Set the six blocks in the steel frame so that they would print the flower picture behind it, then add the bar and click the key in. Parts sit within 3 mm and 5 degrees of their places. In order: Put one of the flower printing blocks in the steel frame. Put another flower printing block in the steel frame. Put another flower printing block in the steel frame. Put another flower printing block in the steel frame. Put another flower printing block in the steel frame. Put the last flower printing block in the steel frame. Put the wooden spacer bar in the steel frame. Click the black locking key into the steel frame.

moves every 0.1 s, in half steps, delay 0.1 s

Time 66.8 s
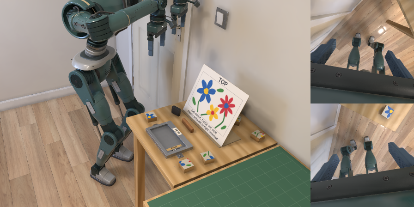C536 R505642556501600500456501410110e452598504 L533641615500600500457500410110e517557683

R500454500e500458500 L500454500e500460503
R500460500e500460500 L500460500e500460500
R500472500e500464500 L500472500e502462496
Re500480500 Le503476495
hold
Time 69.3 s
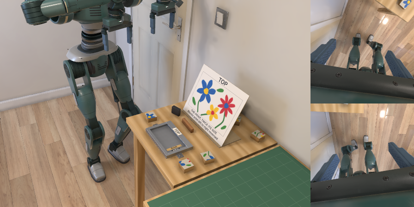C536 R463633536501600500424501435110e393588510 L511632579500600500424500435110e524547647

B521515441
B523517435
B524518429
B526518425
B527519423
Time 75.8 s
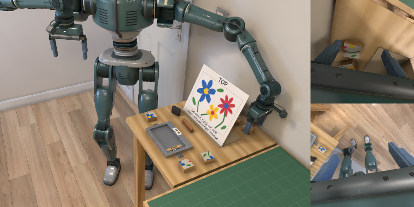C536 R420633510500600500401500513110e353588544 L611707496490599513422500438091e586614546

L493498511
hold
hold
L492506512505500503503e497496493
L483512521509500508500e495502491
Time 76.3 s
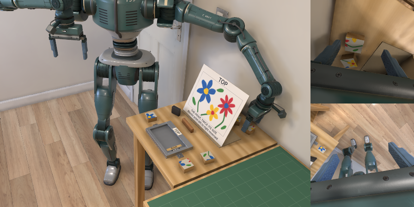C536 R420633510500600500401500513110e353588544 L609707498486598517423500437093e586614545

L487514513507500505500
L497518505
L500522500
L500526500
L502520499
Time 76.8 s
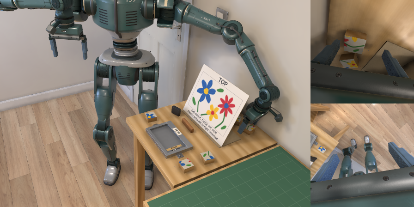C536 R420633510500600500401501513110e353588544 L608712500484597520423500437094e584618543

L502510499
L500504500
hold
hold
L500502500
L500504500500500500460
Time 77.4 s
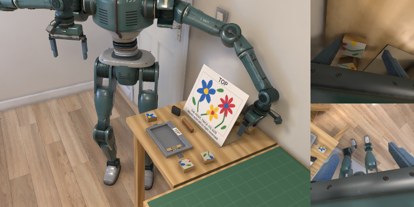C536 R420633510500600500401500513110e353588544 L608714500484597520423500437094e583619542

L502504499500500500460
L500502500500500500460
L500500500500500500460
L500500500500500500460
L500500500501500502466
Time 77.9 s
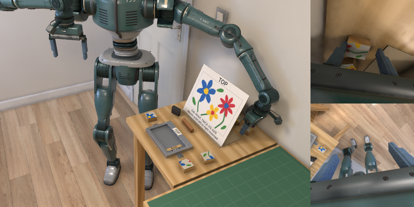C536 R420633510500600500401500513110e353588544 L608714500484597520423500437054e583620542

hold
hold
hold
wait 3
L500486500
L502470496500502500500
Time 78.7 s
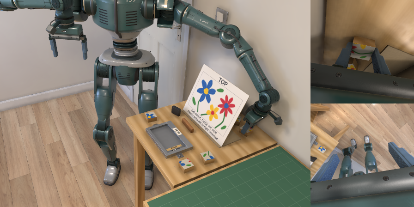C536 R420633510500600500401500513110e353588544 L608714500484596520423500437043e583619542

L510452487496512498500
L516438475493522495500
L520428464492522493500
L521426455491520495500
L517422445489514493500
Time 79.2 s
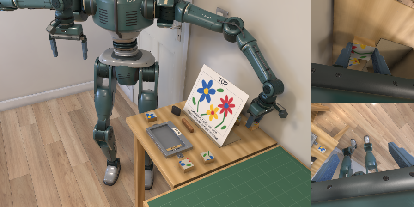C536 R420633510500600500401500513110e353588544 L612698493490598517414500449043e585611544

L509418434491506495500
L482420427495496497500
L450426425499488498500
L421446427504482502500
L400470436511476507500
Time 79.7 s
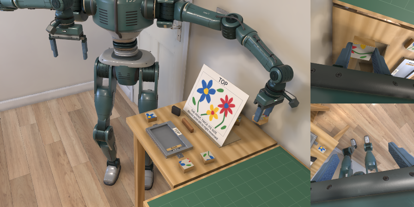C536 R420633510500600500401500513110e353588544 L606677474493599511415500447043e578606533

L384492454516472513500
L376506476519472518500
L372522497524476524500e465518472
L372532510527480527500e467524475
L374534519526488526500e480522488
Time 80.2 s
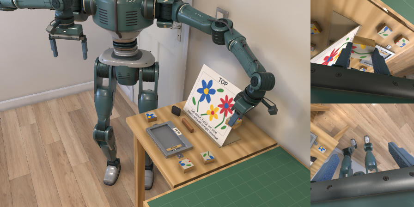C536 R420633510500600500401500513110e353588544 L572678467473593526430500429043e566610523

L376532528522498524500
L381530537514508517500
L387530544508514509500
L391534549500520503500e513492507
L394538549493526495500
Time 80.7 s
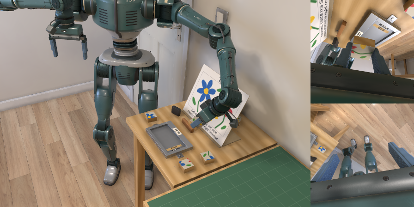C536 R420633510500600500401500513110e353588544 L539687477462583541427501431043e568612524

L397544547487528490500
L404552546479526486500
L415554545473520483500
L428550542472516484500
L449538533476512489500e486494488
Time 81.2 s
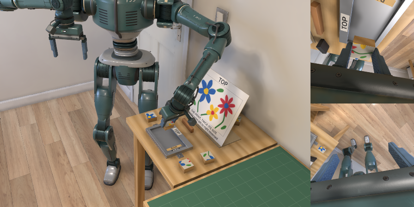C536 R420633510500600500401500513110e353588544 L513700491482593532413501450043e566611522

L471524521484506493500
L488510510492502496500
hold
hold
hold
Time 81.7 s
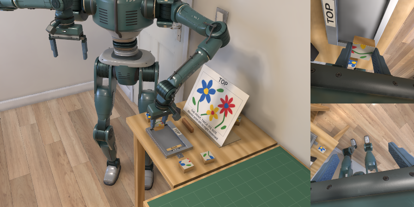C536 R420633510500600500401500513110e353588544 L507705495488597523411500454043e564610521

L502518499
L502536499
L502536499
L499526498
L494516499
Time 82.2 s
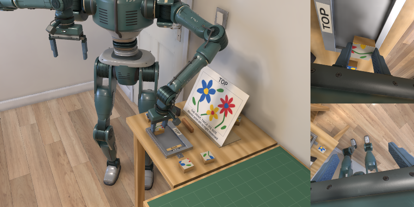C536 R420633510500600500401500513110e353588544 L508712495488597523411500454043e562615520

L490510500
hold
hold
L500502500500500500500
L502502499500500500510
L502502499500500500507
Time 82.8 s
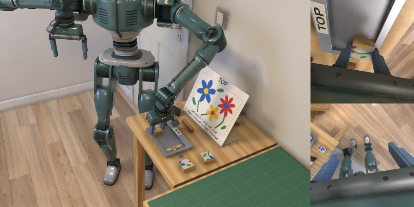C536 R420633510500600500401500513110e353588544 L507713495488597523412500453043e561615520

hold
hold
L500500500
L500490500
L500476500
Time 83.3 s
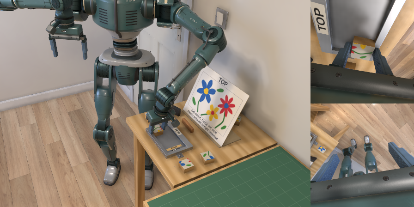C536 R420633510500600500401500513110e353588544 L507713495488597523412500453050e562615520

L500460500
L500452500e511468504
L500454500
L500464500
L500480500
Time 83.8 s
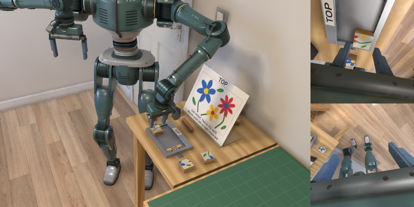C536 R419633510500600500401501513110e353588544 L507702494488597522411500453050e565608521

hold
hold
hold
B501499501
B503495505
B506489509
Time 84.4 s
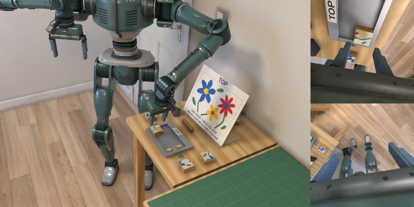C536 R420633510500600500401500513110e353588543 L507700494488597523412500453050e564608522

B509483514
B512479518
B514475522
B516471525
B518468528
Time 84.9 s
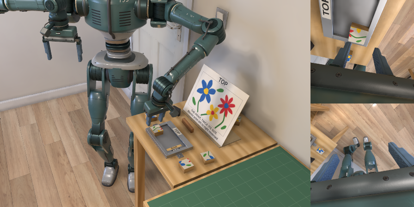C536 R414633502500600500400500506110e345588530 L502700493486597522415500447050e557608524

B520467530
B521466531
B521465530
B520466530
B519468529
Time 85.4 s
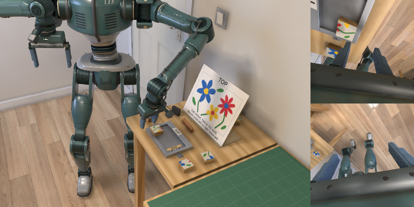C536 R406633487500600500400500495110e334588507 L495700488484597520422500438050e546608526

B517470527
B515473523
B513477520
B511482516
B508487512
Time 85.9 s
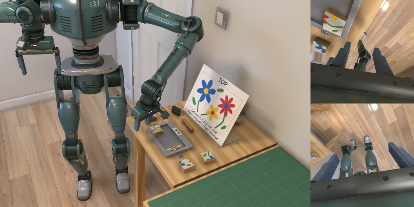C536 R401633475501600500401501485110e328588489 L489700485482597518428500431050e538608527

B504492507
hold
hold
hold
hold
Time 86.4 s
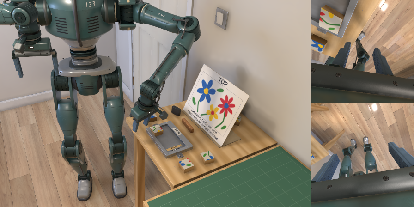C536 R401633473501600500401500484110e328588487 L489700484482597518429500430050e536608527

hold
hold
hold
L508500514499502498540
L518502532497502497540
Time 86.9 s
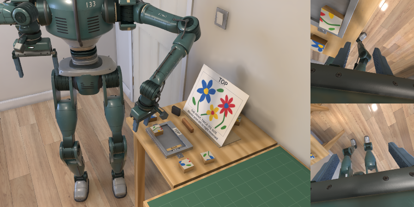C536 R401633473501600500401501484110e327588487 L489700485482597518428500430055e537608528

L535504559495504494536
L549506584492508493500
L559506599490510490500e551506608
L562506606490510490500e547516629
L563508608490510490500
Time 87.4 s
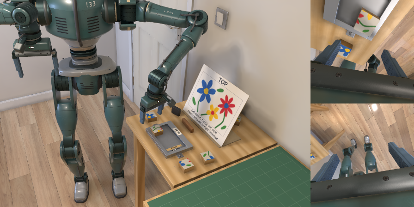C536 R401633473501600500401501484110e327588487 L503701508491599511424500435091e549608552

L563508608488510489500
L563508608487510490500
L566508608488510492500
L568508607490510490500e475482651
Re500498500 L569508606488508489500e459468641
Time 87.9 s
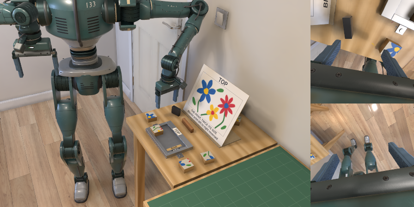C536 R401633473501600500401501484110e327588487 L522703537500600499418499443091e550607594

L573508603487508490500
L579508598488510492500
L588510588489510493500
L600512574492510493500e468464541
L614512550497510497500e494478505
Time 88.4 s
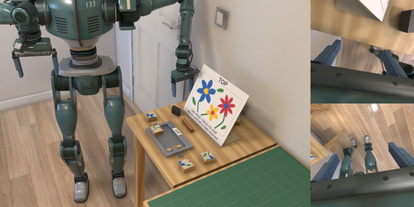C536 R401633473501600500401501484110e327588487 L546706562507599487413500451091e537595619

L621510526502510499500e514494479
L619508495504508502500e530516458
L609506469509506505500e539532443
L590500446513504507500
L571494435516502507500
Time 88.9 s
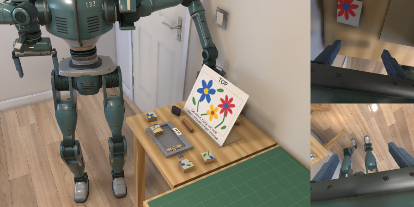C536 R401633473501600500401500484110e327588487 L576708559503600493410499457091e545600607

L549494446514500504500
L528496465508500501500
L513498484503500500500
hold
hold
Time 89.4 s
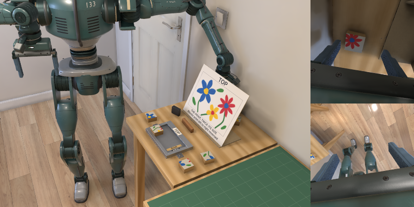C536 R401633473501600500401500484110e327588487 L584707550500600500410500457091e549603596

L501514502
L503528503
L503532503
L501530502
L502520499
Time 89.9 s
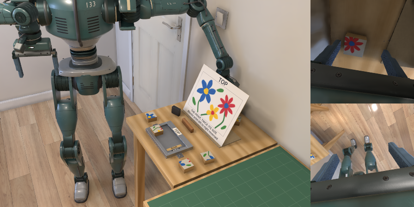C536 R401633473501600500401500484110e327588487 L584713551500600500410500457091e550605592

L499510498
hold
L500500500500498500500
hold
hold
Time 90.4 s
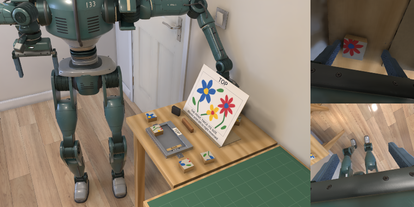C536 R401633473501600500401500484110e327588487 L584715550500600500410500456091e551606591

L500500500500500500460
L500500500500500500460
L500500500500500500460
L500500500500500500460
L500500500500500500460
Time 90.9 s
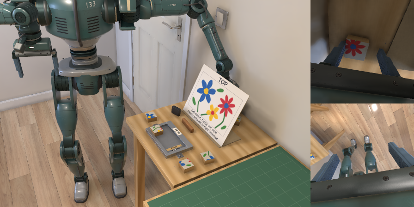C536 R401633473501600500401500484110e327588487 L584715550500600500410500456060e551606591

hold
hold
hold
hold
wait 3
L500486500
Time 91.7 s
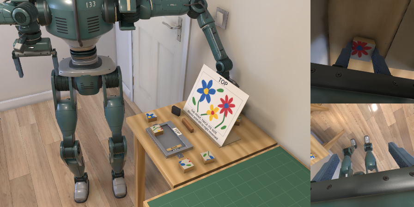C536 R401633473501600500401500484110e327588487 L584715550500600500410500456043e551606591

L497474505
L481474528
L463480553
L445482572500510500500e469470576
L432482578500520500500e461466580
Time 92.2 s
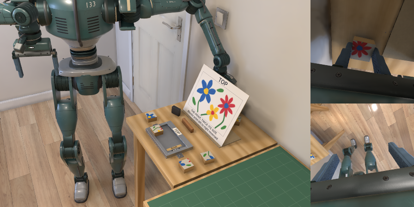C536 R401633473500600500401500484110e328588487 L579709559500600500410500457043e546600604

L412480573500530500500e456460573
L399478563501540502500e456454561
L392478528501544502500e464462544
L388480492500546503500
L393484455500548500500
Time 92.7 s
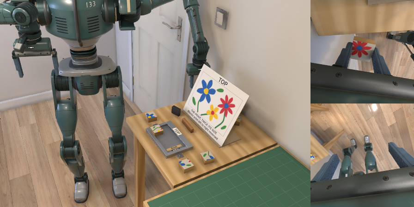C536 R401633473501600500401500484110e328588487 L553703573501600500400501490043e536590619

L401488431500550500500e522510473
L412490412501554502500e538528454
L423490400501554502500e547540437
L435492393500552500500e549548417
L444494389500552500500e546554404
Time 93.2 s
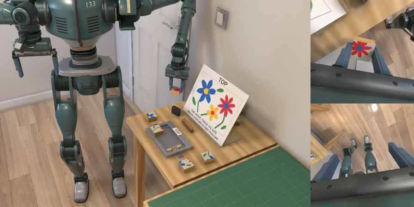C536 R401633473500600500401500484110e328588487 L527700552500600500408500539043e546598604

L453496384500552500500
L463496381498550501500
L477498378498548501500
L488502376500544500500
L497512384500538500500
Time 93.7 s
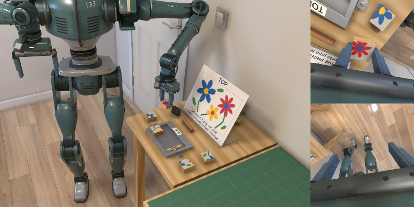C536 R401633473500600500401500484110e328588487 L517699519500600500437500578043e552611573

L505522401499532498500
L507526435499520498500e491518441
L506526469e494506467
L505518491
L502506499498500501500
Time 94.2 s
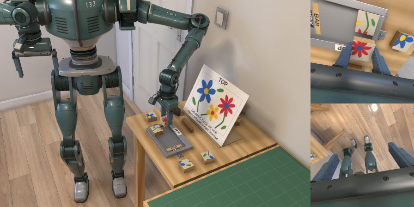C536 R401633473501600500401500484110e327588487 L517705500500600500454500589043e550616558

hold
hold
L500512500
L497522500
L493520498
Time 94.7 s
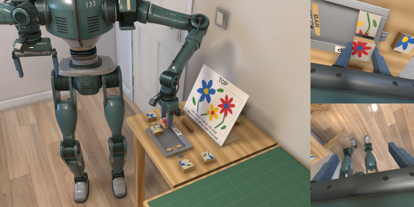C536 R401633473501600500401500484110e327588487 L517707500500600500454500589043e550617558

L491512495
L495510497
L497514500
L497518500
L497518503
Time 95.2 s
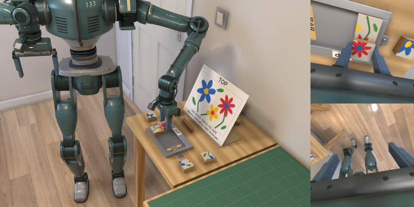C536 R401633473501600500401500484110e327588487 L516711500500600500454500589043e549619556

L497510503
L500502503
hold
hold
L500500500502500499510
L500500500502500499504
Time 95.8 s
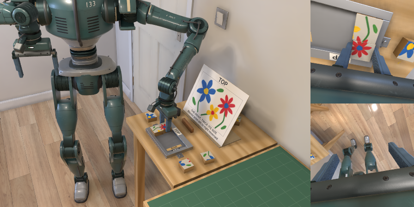C536 R401633473501600500401500484110e327588487 L516713500500600500454500589043e549619556

L500494500500500500500
L500482500498500501500
L500468500
L500456500
L511448504500486500500
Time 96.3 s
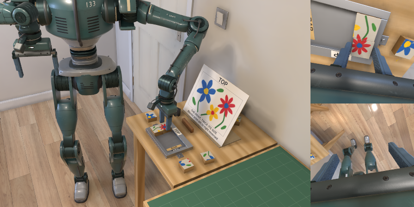C536 R401633473501600500401500484110e327588487 L516708500500600499454500589047e550617558

L529446507500460500500
L544446513500440500510
L551444516500434500500
L551442516501434502500
L550446514501436502500
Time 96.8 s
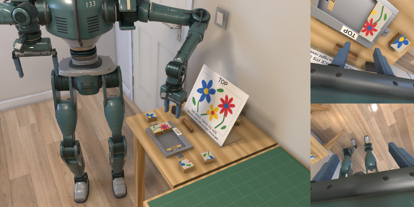C536 R401633473501600500401500484110e327588487 L526693503500600499419500559057e552610570

L550446514500434500500
L551444516500428500500
L554440516500424500500
L558436518500422500500
L563434518502422499500
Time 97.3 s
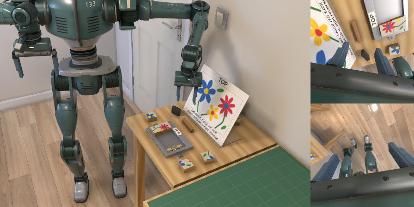C536 R401633473501600500401501484110e327588487 L541676507500600499400500494057e552605581

L563434518502424499500
L562438517500424500500
L561438518500422500500
L562442520500422500500
L563448521500422500500
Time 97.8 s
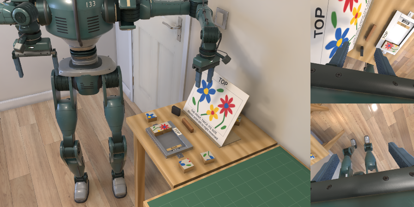C536 R401633473501600500401501484110e327588487 L558658512500600500431500428057e551603587

L566458522500424500500e501504507
L570470523500424500500e501504504
L574484525502422499500e501502502
L578498527502422499500e502500499
L576516524500424500500e501500494
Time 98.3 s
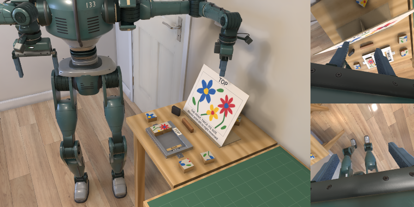C536 R401633473501600500401501484110e328588487 L578650518500600500499500400057e551604588

L567536520499424498500e501502492
L555550515500422497500
L539556507500422500500
L528564500500428500500
L524574498500436500500
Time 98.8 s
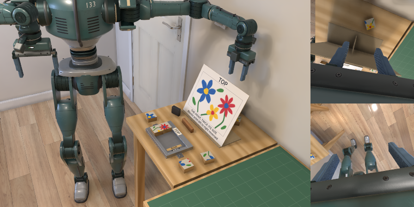C536 R401633473501600500401501484110e327588487 L593662522499600500567500426057e552605584

L522580498497444500500
L518580501497450500500
L516572500497458500500
L513560500497466500500
L509554498497474500500
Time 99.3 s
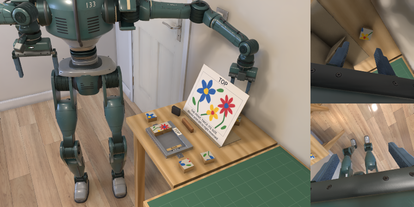C536 R401633473501600500401501484110e327588487 L598683522499600498594500466057e552608578

L506554498500480500500e501510476
L506556498e501510469
L507554497
L507550499502508499500
L508546501502522499500
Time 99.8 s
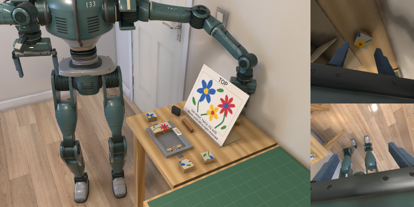C536 R401633473501600500401500484110e327588487 L600698521499600498597500477057e552612570

L507540499502528499500
L504532499502524499500
L502522499502516499500
L502510499
L502502499500502500500
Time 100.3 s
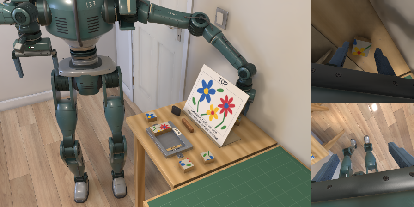C536 R401633473501600500401500484110e327588487 L602707521500600500591500458057e551617564

hold
hold
L500514503
L501530504500498500500
L501534502
